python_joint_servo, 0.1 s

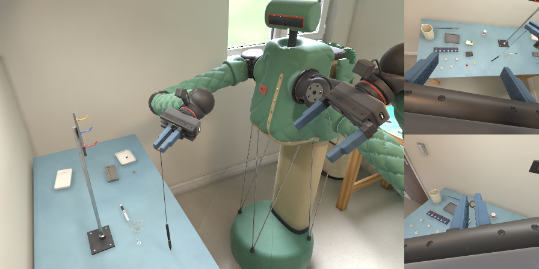R joints 77 1 -67 98 -164 71 47, 806 353 1251, 83 49 -26, 55 -82 18, 12. L joints 19 72 35 114 -92 97 7, 579 655 1370, 74 -19 -65, -23 -97 3, 110. Torso joints 675. Camera 1007 1002 1668, -39 -78 -50, -89 45 -1
right.servo_j([1.348, 0.020, -1.175, 1.706, -2.868, 1.235, 0.826])
right.gripper.move(0.012)
left.servo_j([0.337, 1.253, 0.603, 1.990, -1.613, 1.687, 0.123])
left.gripper.move(0.110)
torso.move(0.675)

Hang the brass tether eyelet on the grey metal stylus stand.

right.servo_j([1.493, 0.045, -1.308, 1.690, -2.876, 1.286, 1.062])
right.gripper.move(0.010)
left.servo_j([0.332, 1.244, 0.607, 1.993, -1.619, 1.690, 0.121])
torso.move(0.679)
